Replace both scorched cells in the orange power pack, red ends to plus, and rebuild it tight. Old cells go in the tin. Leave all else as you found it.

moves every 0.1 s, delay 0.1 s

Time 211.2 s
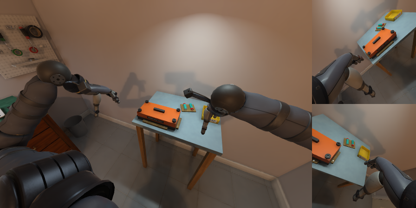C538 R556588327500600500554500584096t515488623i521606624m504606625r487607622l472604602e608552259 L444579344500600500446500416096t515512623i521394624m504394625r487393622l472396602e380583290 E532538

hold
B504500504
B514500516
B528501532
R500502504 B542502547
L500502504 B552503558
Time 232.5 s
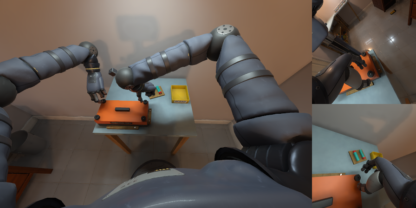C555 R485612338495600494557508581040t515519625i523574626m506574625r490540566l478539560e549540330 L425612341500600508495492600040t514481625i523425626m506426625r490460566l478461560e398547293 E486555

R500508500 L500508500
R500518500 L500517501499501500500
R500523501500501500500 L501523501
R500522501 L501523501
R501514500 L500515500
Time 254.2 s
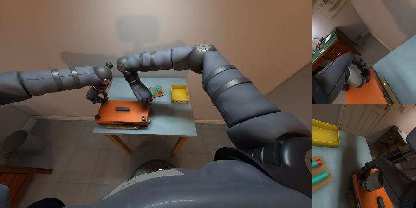C555 R486621338494600505572508431017t516529624i524561626m506562626r490543556l478541551e540552330 L425621341507600500599493490017t515471624i524438626m506439625r490457556l478458551e390547287 E486555

R500500500500505500500t500499500i500501500m500501500 L501500501499505500500t500501500i500499500m500499500
R500500500500513500500t500498500i500502500m500502500 L501500501499513500500t500502500i500498500m500498500
R500500500500524500500t500497500i499503500m500503500 L501500500499524500500t500503500i500497500m500497500
R499500500500541500500t500494500i500508500m500507500r500499501l500499501e520504503 L501500500500541500500t500506500i499492500m500493500r500501501l500501501e481492481
R499500500500554500500i499510499m500508499r500499502 L501500500500554500500t500505500i499492499m500491500r500501502
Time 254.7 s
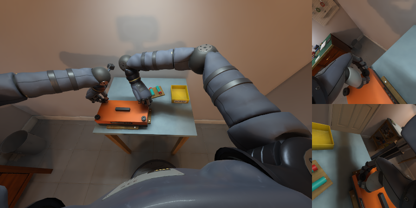C555 R486621338496600507551508414024t515526624i524565626m506565626r490543556l478541551e544553331 L425621341507600497593492463024t515474624i524434626m505436625r490457556l478458551e385545282 E486555

R500499500500558500500t500498500i500507499m500505499r500498506l500499504e539503502 L501499499500558500500t500503500i500495499m501493500r500502506l501502505
R500499499500558501500i500502500r500499504 L501499499500558499500i500499500m501497500r500501504l501501503
R500500500500556501500r500497504l501499506e545497497 L500500500500556499500m501500500l501501505e478495467
R500500500500553500500i500499500r500498503 L500500500500552500500i500501500m500501500r500502503l501501504e486491476
R500499500500545500500r500499503l501499504 L500499500501544500500r500502503l501501504
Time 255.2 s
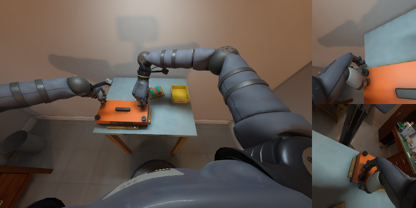C555 R486621338504600507451508413034t515522625i524572626m506572625r490539562l478539557e565553330 L425621341501600492514492401035t514478624i524428626m507428625r490459561l478461556e373542267 E486555

R500500500500537501500 L500499500500537499500r500501503
R500500500500534501500r500501502e523490495 L499500501500534499500e498495495
R500500500500533500500 L499500501500533500500r500499501
R500500500500533500500e514477495 L500500500501533500500r500499501
R500500500500532500500r500500501 L500500499500533500500r500499501e499510501
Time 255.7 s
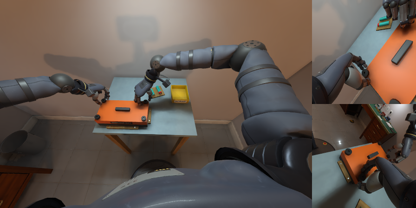C555 R486621338508600502407508465034t515522625i524572625m506572625r490540565l479539560e576546327 L425621341496600493448492415035t514478624i524429625m506429625r490460565l479461560e371542264 E486555

R500499500500532500500 L500500499500533500500
R500499500500531500500 L501500500500531500500r500500501
R500500500500529500500 L501501500500529500500
R500500500500527500500e496485498 L500500500500528500500
R500500500500527500500e504507500 L500500499500528500500
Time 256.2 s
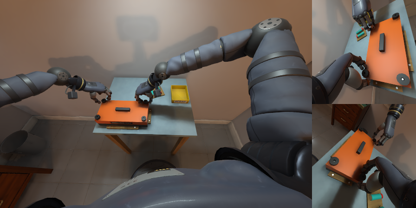C555 R486621338508600498402508520034t515522625i524572625m506572625r490540566l479539560e575533326 L425621341493600496410492456035t514478624i524429625m506429625r490460566l479461560e373550268 E486555

R501500501500531500500 L500500499500530500500e510506516
R501500502500536500500 L501500500500534500500
R500499501500538500500 L500500500500537500500
R499500500500544500500 L499500499500544500500
R499500501500552500500 L499500499500552500500e529502532
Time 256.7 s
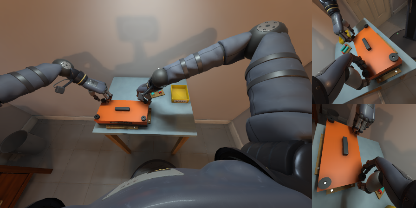C555 R486620338506600494433508574034t515522625i524572625m506572625r490540566l479539560e573539327 L425620341492600501402492517035t514478624i524429625m506429625r490460566l479461560e381553278 E486555

R500500500500557500500 L500501500500557500500
R501500500501559500500 L500500500500559501500e534497530
R501501500500559499500 L500501499500559501500
R500500500500559499500e457513502 L499500500500559501500
R500500498500544499500 L499500500500544501500
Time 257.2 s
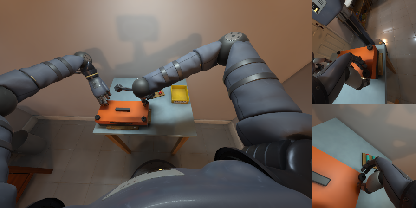C555 R486621338497600493532508594034t515522625i524572625m506572625r490540566l479539560e553547331 L425621341498600507468492594035t514478624i524429625m506429625r490460566l479461560e397554292 E486555

R500500498500521499500 L499499500500520501500
hold
L500500500
Rt500501500i500499500 Li500501500m500501500
Rt500505500i500495500m500495500 Lt501495500i500505500m500505500
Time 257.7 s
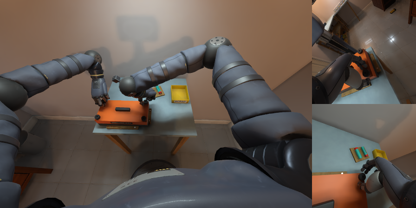C555 R486621338495600494558507581034t515523625i524572625m506572625r490540566l479539560e549548331 L425621341500600508496492600035t514478624i524429625m506429625r490460566l479461560e399553294 E486555

Li500505500
Rt499505500i500495500m500495500 Lt500496500i500505500m500505500
R500500500500499500500t499505500i500495500m500495500 Lt500496500i500505500m500505500
Rt500505500i500495500m500495500 Lt500496500i500505500m500505500
Rt500499500i500495500m500495500 Lt500501500i500506500m500505500
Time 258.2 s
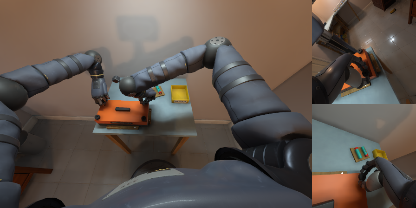C555 R486621338496600494557508582021t515528625i524564626m506564625r490540566l479539560e549547331 L425621341500600508495492600022t515473624i524436626m506436625r490460566l479461560e399553294 E486555

Rt500505498i499498499m500498499 L500500500500499500500i500501500m500503500
R500500500500499500500t501514496i499495498m500495498r500501498l500501498 Lt501490498i499504498m500503498r500500499l500499499
R500500499499498500500t502522493i498492497m500492496r500500497l501500497 L500500500500498500500t501482495i498508497m500507496r500500497l500500498
R500500500500496500500t502522493i499490497m500491496r500500497l501500497 L500500500500496500500t502477493i498511496m499510495l501500497
R500500500500490500500m500490496r500500497l501500497 L500499500500490500500r500500497l501500497e498497499
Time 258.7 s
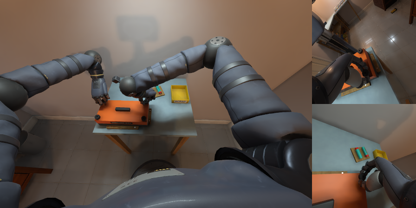C555 R486621338496600493556508583018t516530624i523563625m506563625r490540564l479539557e550547331 L425621341499600507493492599019t515472624i524438625m506438625r490460564l479461558e399553293 E486555

R500499500500481500500r500500497 L501499500500482500500r500500497
R500499500500468501500t501521493r500500497l500500498 L501499500501468500500r500500497l501500498
R500500500500454501500r500500497l500500498e533488498 L501499500501453500500t502486496i499507498m500507497r500500497l500500498e478504483
R500500500500445500500 L501499500500445500500l500500498
R499499500500442500500r500501498l500501498e543490494 L501499500500443500500t502484496i499508498r500499497l500499498e468500472
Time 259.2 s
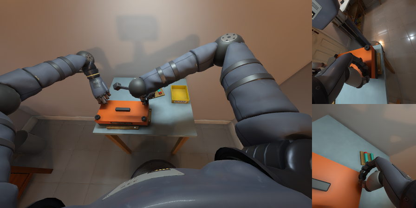C555 R486621338500600492501508600017t515530624i524562625m506563625r490540559l479539554e563543330 L425621341495600506439492579018t515471624i524439625m506438625r490460560l479461554e391554287 E486555

R500499499500444500500 L500500501500444500500t502482495i498509497m500509497l500499498
R500500499500447501500e531490492 L500499500500447499500t502480494i498510497m500510496e469494468
R500500499499452501500i498491497r500501499l500501499e519483492 L500499500501452499500r500499499l500499499
R500500499499461500500 L500500500501461500500t502484496i499508498m500508497l500499499
R500500499500468500500e501485497 L500499500500468500500t502485496i499507498r499499499l500499499
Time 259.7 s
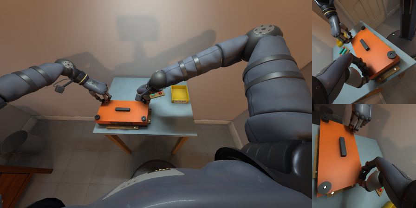C555 R486620338507600495418508557017t515530624i524562625m506563625r490541557l478541552e576535326 L425620341492600500400492495018t514471624i524439625m506438625r490459557l478459552e376551272 E486555

R500500499500471500500r499501499l500501499 L500499500500471500500r499499499l500499499
R500500500500471500500e503502500 L500500500500471500500
R500499500500471501500e509522502 L500499499500471500500m499508497r500499499e494487487
R500500500500470501500 L500500500500471500500t503484495e497479492
R500500499500470500500 L500500500500470500500t504482495i498508497m499510496
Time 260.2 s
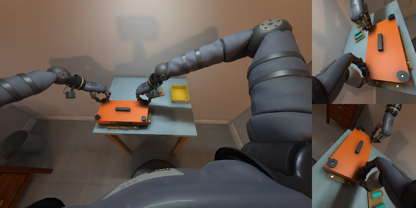C555 R486621338508600499401508507017t515530624i524562625m506563625r490542556l478542551e578540326 L425621341494600495418492444018t514471624i524439626m506438626r490458556l478458551e372545265 E486555

R500499499500469500500 L500499500500470500500t504483495m500508496r500499500
R500500499500469500500t501519494i499492497m499491496r500501499 L499500499500470500500t503484495i499507497
R500500499500469500500t501515495i499494498m499493497 L500500499500470500500t503485496i499507498m500507497e500492498
R500499499500469500500t501516495 L500499499499469500500t503483495i499508497m499509497e497511498
R500500499501466500500t501515496m500493497 L500500499499465500500t504481494i498509497m499510496e497520500
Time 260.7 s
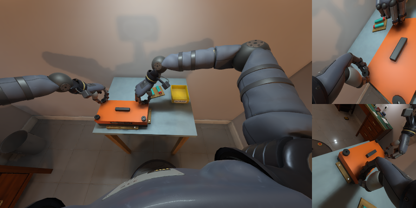C555 R486621338507600503413507452017t515530624i524562625m506563625r490543555l478542551e574551328 L425621341497600493459492409018t514471624i524439625m506438625r490457556l478458551e371540264 E486555

R500500499501460500500t500515496 L500500499500459500500t504479493i498510496m499512495
R500500499500455500500t500518494i499492497m500492496e466506505 L500500499500455500500
R501500499500450499500t501521493i498491497m500491496 L500500500500449500500
R501500499501445499500t501522492 L500500500499444501500m500511495
R501500499501442500500t501521493e457499501 L500499499499442501500e525505535
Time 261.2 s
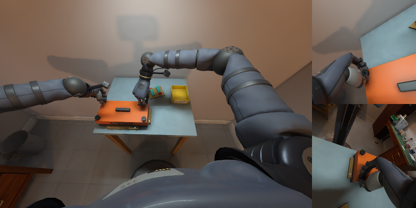C555 R486622338502600507475508403017t515530624i524562625m506563625r490543555l478542551e556556331 L425622341504600493539492408017t514471624i524439625m505438625r490457556l478458551e377546272 E486555

R500499499500441500500 L500499499499441500500
R500499500501441499500e462493497 L500499499499441500500e531507534
R500499500501446499500 L501499498499445501500
R500499500501466499500 L501499498499465501500
R500500500501487499500
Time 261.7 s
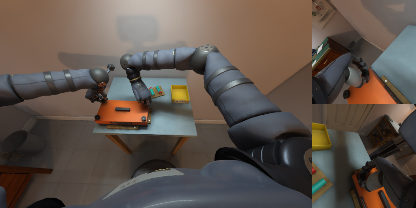C555 R486621338494600505569508428017t516530624i523562625m506563625r490543555l478542551e540553330 L425621341508600500599492485017t514471624i524439625m506438625r490457556l478458551e390548286 E486555

L501499499499497500500
Rt499515496i499494499m500493498 Lt504483495i498508498m500509497
Lt503486496i499507498m500508497
Ri499493498m500493497
hold
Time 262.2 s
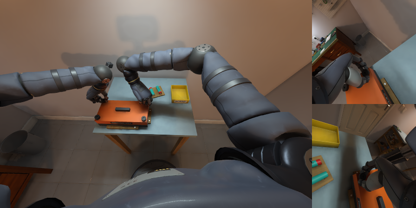C555 R486621338495600505572508431018t515530625i524563626m506563625r490543555l478542551e540552330 L425621341507600499599492490018t515471624i524438625m506438625r490457556l478458551e390549287 E486555

Rt500507498i500497499m500496499 L501500500500501500500t501493498i499504499m500504498
R500500499500501500500t501500500i500501500m500500501 Lt499500500i499500500m500501500
R500500499500507500500t500499500i500502500m500502500 L501500500500506499500t500501500i500498500m500499500
R501500500500514500500t500498500i500503500m500503500e505501501 L501500500500514499500t500502500i500497500m500497500
R501500500500527501500t500497499i500504500m500504499 L500500500500528500500t500504500i500497500m500496500e489492489
